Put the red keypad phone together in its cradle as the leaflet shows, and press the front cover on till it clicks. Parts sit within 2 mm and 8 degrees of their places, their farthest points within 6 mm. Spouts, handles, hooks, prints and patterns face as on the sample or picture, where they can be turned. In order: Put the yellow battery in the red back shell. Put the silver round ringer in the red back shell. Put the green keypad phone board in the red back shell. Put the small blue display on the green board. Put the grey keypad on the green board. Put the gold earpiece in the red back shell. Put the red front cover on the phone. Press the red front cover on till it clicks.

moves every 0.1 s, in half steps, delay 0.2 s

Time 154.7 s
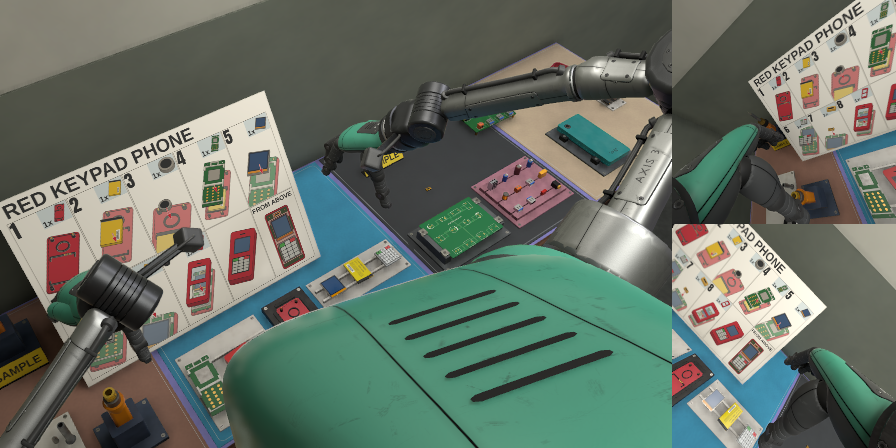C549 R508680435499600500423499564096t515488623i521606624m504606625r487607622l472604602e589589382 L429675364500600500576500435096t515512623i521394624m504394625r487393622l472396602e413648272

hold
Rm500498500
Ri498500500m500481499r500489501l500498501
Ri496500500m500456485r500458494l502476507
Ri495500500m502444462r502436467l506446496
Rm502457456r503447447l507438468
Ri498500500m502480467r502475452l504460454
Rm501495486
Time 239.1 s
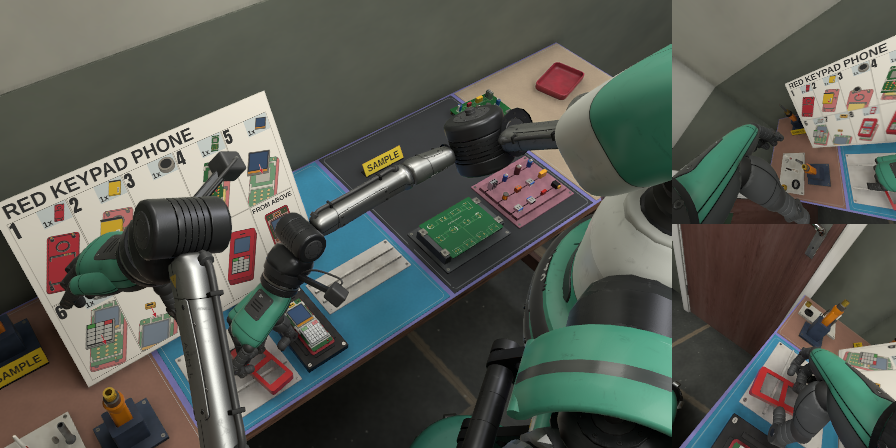C549 R474724380507599491424500435030t515516607i516579607m506544574r490540566l478539559e557667446 L445645354500600500591500459096t515512623i521394624m504394625r487393622l472396602e493636273

R494506500500498503500
R489512498500494503500
R491516498499492501500
R496516499499492501500
R499514501500492503500
R500508500500494503500
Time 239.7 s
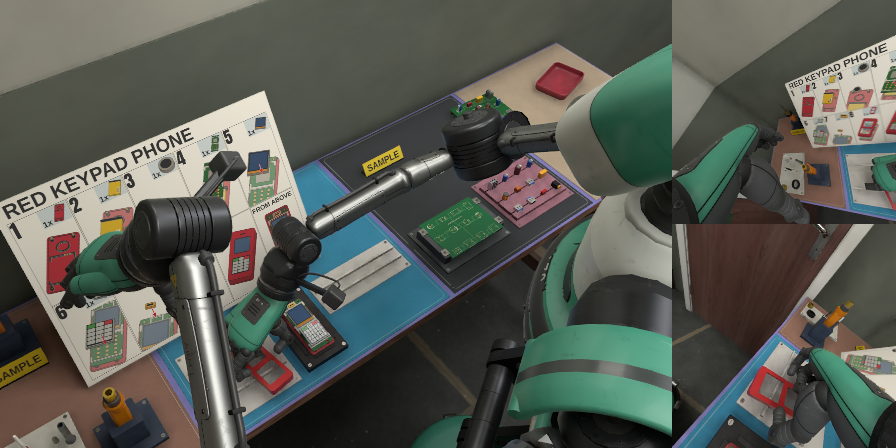C549 R472727380506599491427499432030t515516607i516579607m506544574r490540566l478539559e556667444 L445646354500600500591500459096t515512623i521394624m504394625r487393622l472396602e493636273

R500504500
hold
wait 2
Rt501504499i500495500
hold
Ri500495500
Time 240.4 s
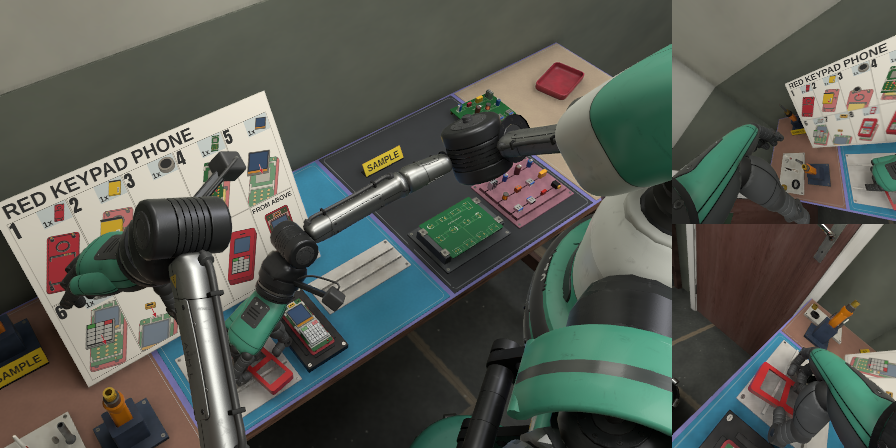C549 R471728380505599491429498429030t515516607i516578607m506544574r490540566l478539559e556668443 L445646354500600500591500459096t515512623i521394624m504394625r487393622l472396602e493636273

Rt501503500i500500501
Rt500501500i500498500
Rt500503499i500496499m501500497r500500498l501501498
R501496499i501496498r500500497
R501490499500502503500t500504499i500496499m500500497l501500497
R503480503500504506500i501495499m500500497r500500497l500500498
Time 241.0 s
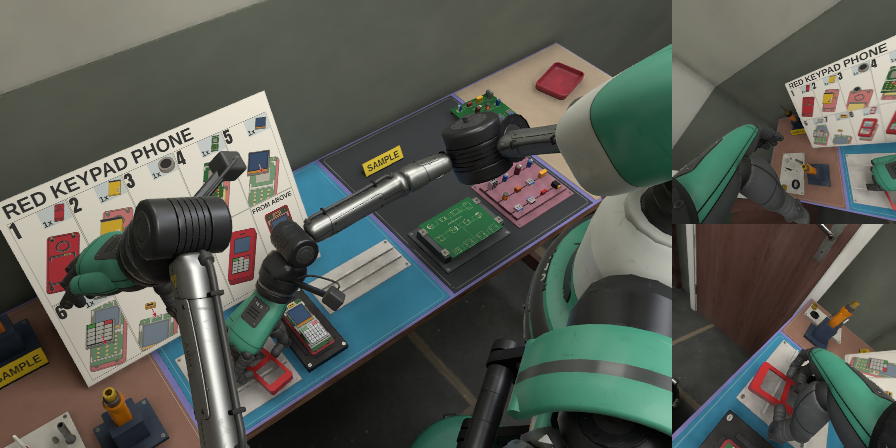C549 R472728380505599491429498429025t516519607i516574608m506544572r490540564l479539558e556668443 L445646354500600500591500459096t515512623i521394624m504394625r487393622l472396602e493636273

R509470508502508507500t501505499m500500497r500500497l500500498
R521466519503510508500t501506499i501494498m500500497l500500498
R536468535502508510500m500500497r500500497l501501498
R550480550502508510500
R560492559503510508500t500506498m500500497r500501497l500501498
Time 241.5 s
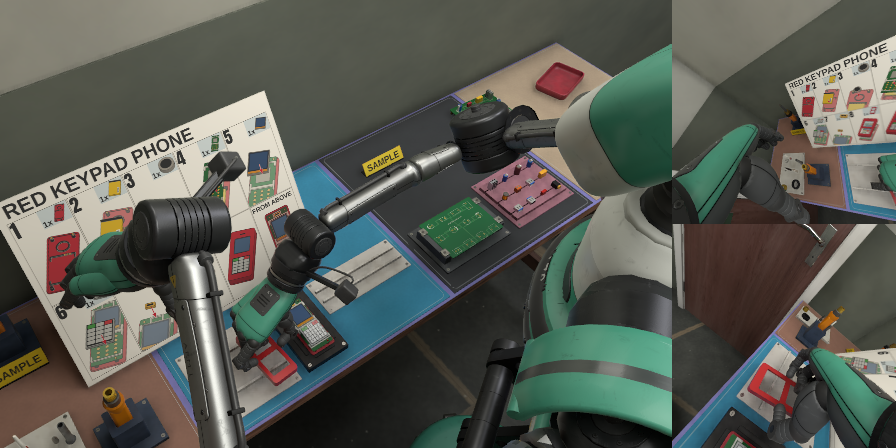C549 R476721384497600493425494434025t517519607i517574608m506544568r490540560l479540555e563667451 L445646354500600500591500459096t515512623i521394624m504394625r487393622l472396602e493636273

R560500559503510508500
R550506550503508508500m500500497r500501498l500500498
R532510531502508507500
R515512513502508507500
R506510502m500501499r500501499l500501499
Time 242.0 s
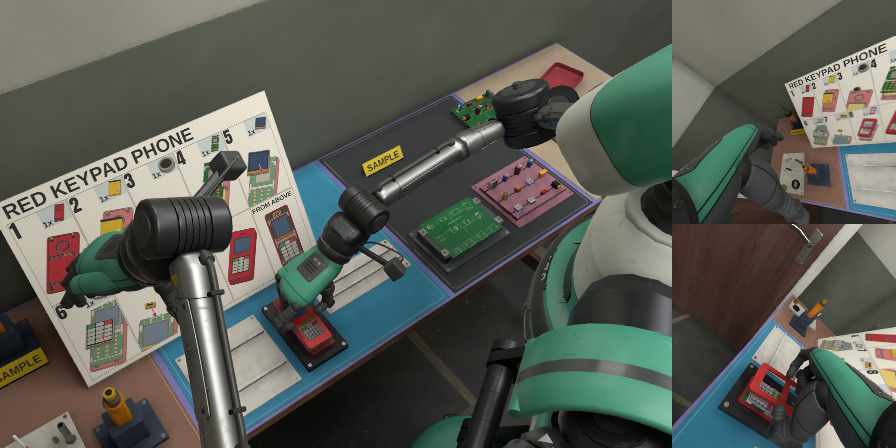C549 R489721398488599496420489441025t517519607i517574608m506544564r490541557l479540552e581666463 L445645354500600500591500459096t515512623i521394624m504394625r487393622l472396602e493636273

R503506500501502501500
hold
Rr499501499
R500500500
hold
hold
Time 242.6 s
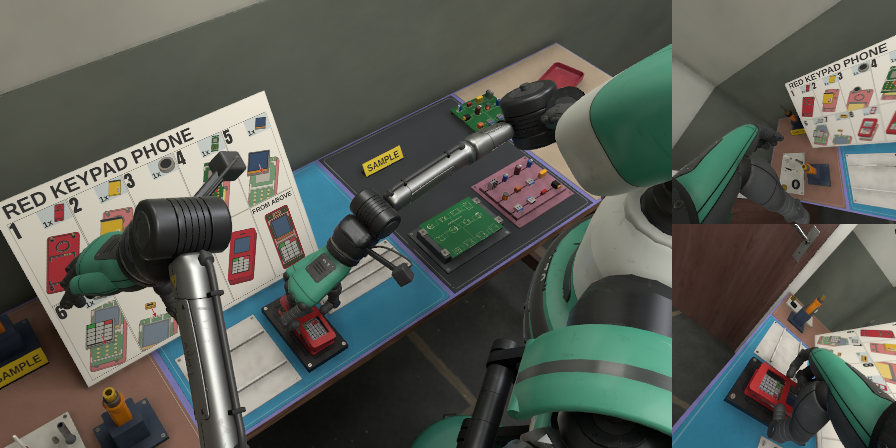C549 R489722398486599498419487442025t517519607i517574608m506545563r490542556l478541551e583667463 L445645354500600500591500459096t515512623i521394624m504394625r487393622l472396602e493636273

R499504501496496496500
R500508503491494492500e489486506
R500510503493496493500
R499510501
R499506501497498500500
R499504504
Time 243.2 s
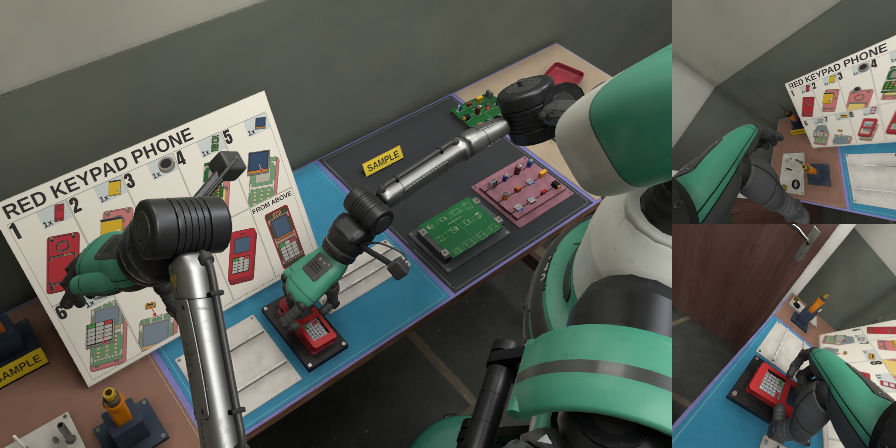C549 R489724398490599493420488441025t517519607i517574608m506545563r490542556l478541551e581665463 L445646354500600500591500459096t515512623i521394624m504394625r487393622l472396602e493636273

R499504504496500496500
R497504503493500493500
R496502499494500495500
R496500496500500497500
R497502495508500491500
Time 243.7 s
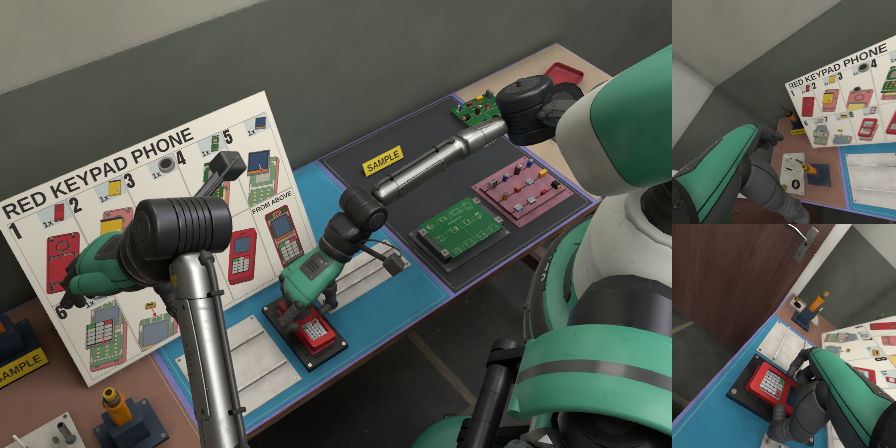C549 R489725399494599488420488441025t517519607i517574607m506545563r490542556l478541551e580665463 L445645354500600500591500459096t515512623i521394624m504394625r487393622l472396602e493636273

R498504496513500482500
R499508499510500485500
R500510500
R501510501503500497500
hold
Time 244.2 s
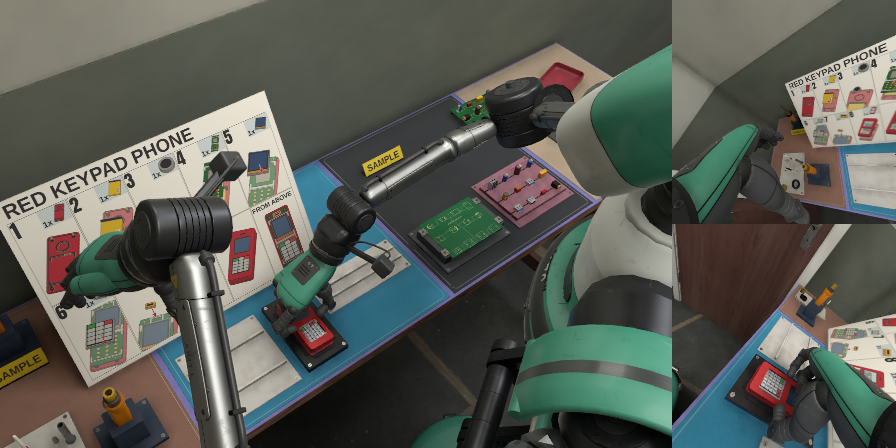C549 R488726398502600495420499440025t517519607i517574606m506545563r490542556l478541551e575665461 L445645354500600500591500459096t515512623i521394624m504394625r487393622l472396602e493636273

hold
hold
hold
Rt499506498r500501500
hold
